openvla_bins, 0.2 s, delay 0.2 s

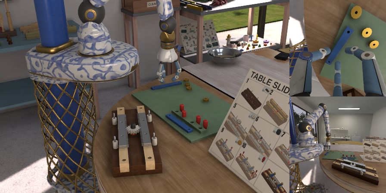R 100 -85 1605, 1 87 49, 38 45 -81, 45, tips 0 -30 146, 26 15 146, -26 15 147. Base. Camera 1426, -4 -90 -42

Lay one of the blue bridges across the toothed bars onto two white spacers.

129 137 133 128 128 128 80 128 128 128 128 128 128 128 128 128 128 128 128
